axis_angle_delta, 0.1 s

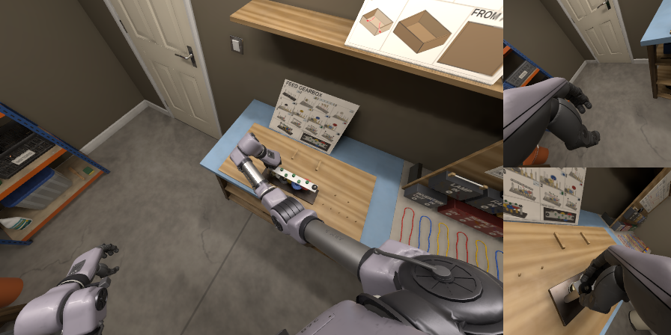R 536 -321 124, 1 0 -100, -48 -88 0, 19, tips 10 28 124, 22 61 125, 5 64 126, -12 40 58, -27 38 53. L 441 389 207, 0 0 -100, -100 0 0, 44, tips 15 -18 124, 23 -76 126, 5 -76 125, -13 -76 122, -34 -77 109. Base. Head -29 62. Camera 216 -32 871, 41 -23 -88, -49 -87 0

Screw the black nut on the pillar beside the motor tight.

right position: -0.1 0.2 0.0; rotation: 0.49 0.87 0.00 0.5; gripper: 1.9; thumb: 0.1 0.0 -0.1; index: 0.0 0.1 -0.1; middle: 0.0 0.1 -0.1; ring: 0.0 0.0 0.0; little: 0.0 0.0 0.0
left position: 0.0 0.0 0.0; gripper: 4.4; thumb: 0.0 0.1 0.0; index: 0.0 0.0 0.0; ring: 0.0 0.0 0.0; little: 0.0 0.0 0.0
head: 0.1 -0.1
